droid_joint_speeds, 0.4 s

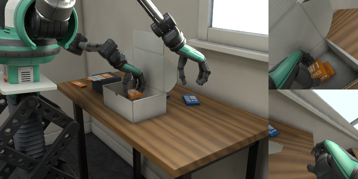R joints -1 137 -24 121 -109 23 -99, 440 -451 973, 0 1 -100, 90 -43 0, 34, tips 15 22 124, 21 72 125, 4 72 125, -13 73 122, -28 75 109. L joints 63 -1 -86 97 20 -96 85, 388 -164 860, 0 0 -100, -100 8 0, 51, tips 15 -11 125, 21 -76 125, 4 -77 125, -12 -78 122, -27 -73 109. Torso joints 264. Base. Camera -264 -1186 1298, 51 79 -33, 84 -55 -2

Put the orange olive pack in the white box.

[-0.01, -0.01, 0.00, 0.00, -0.01, 0.00, 0.01, 0.65, 0.000, 0.000, 0.000, 0.000, 0.000, 0.000, 0.000, 0.000, 0.000, 0.000, 0.000, 0.000, 0.000, 0.000, 0.000, -0.06, 0.01, -0.13, -0.12, -0.06, 0.16, 0.07, 0.48, 0.001, 0.035, 0.002, 0.000, -0.021, 0.002, 0.000, -0.013, 0.003, 0.002, -0.008, 0.001, 0.000, -0.003, 0.000, 0.002, 0.000, 0.000, 0.000]
